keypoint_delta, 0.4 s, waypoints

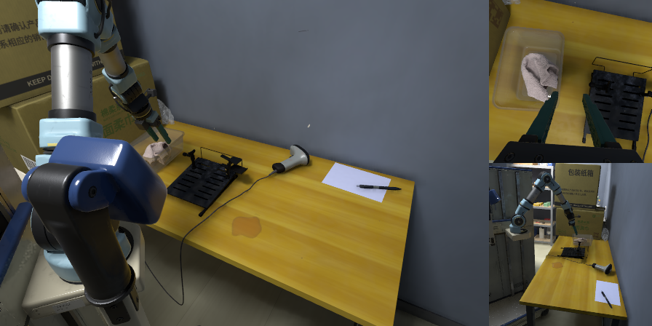R -318 542 945, 18 92 35, 91 -2 -41, 46. Camera 695, -2 57 82, 100 3 0

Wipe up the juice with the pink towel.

R424522516481507480486508490
